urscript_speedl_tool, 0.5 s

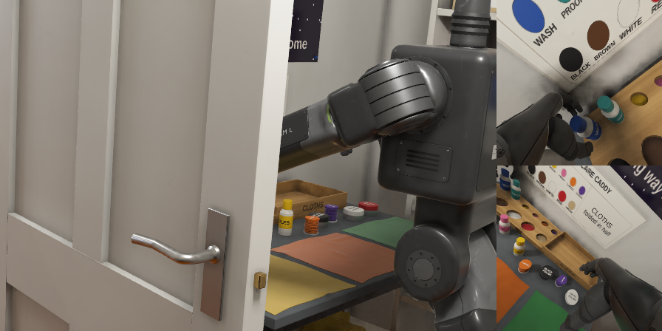R 321 349 1941, 0 100 0, -80 0 59, 96, tips 15 -12 123, 21 106 124, 4 106 125, -13 107 122, -28 104 102. L -236 450 1726, 1 100 0, 71 -1 -71, 59, tips 15 -10 124, 24 -84 125, 6 -84 125, -10 -40 66, -21 -39 60. Base. Camera 537, 2 20 98, 100 -8 0

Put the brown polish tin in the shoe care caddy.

speedl(in_tool([0.000, 0.000, 0.000, 0.00, 0.00, 0.00]), a=5) # right
rq_move(0) # right
set_thumb([0.000, 0.000, 0.000]) # right
set_index([0.000, 0.000, 0.000]) # right
set_middle([0.000, 0.000, 0.000]) # right
set_ring([0.000, 0.000, 0.000]) # right
set_little([0.000, 0.000, 0.000]) # right
speedl(in_tool([0.019, 0.079, -0.090, 0.00, 0.00, 0.05]), a=5) # left
rq_move(95) # left
set_thumb([0.000, 0.000, 0.000]) # left
set_index([0.000, 0.000, 0.000]) # left
set_middle([0.000, 0.000, 0.000]) # left
set_ring([0.000, 0.000, 0.000]) # left
set_little([0.000, 0.000, 0.000]) # left
set_base([0.000, 0.000, 0.000])
